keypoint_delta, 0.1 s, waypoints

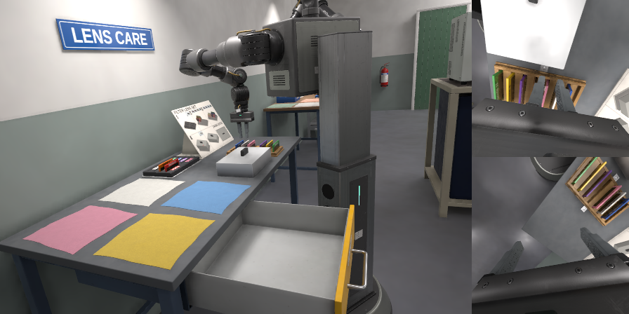R 237 164 1742, 0 100 0, -86 1 -52, 110. L 7 331 1524, 0 100 0, -92 0 39, 22. Base. Camera 1288, -3 28 96, 99 10 0

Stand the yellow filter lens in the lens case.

R500500500498501501499500499 L568500525503499501503499502 B500500500
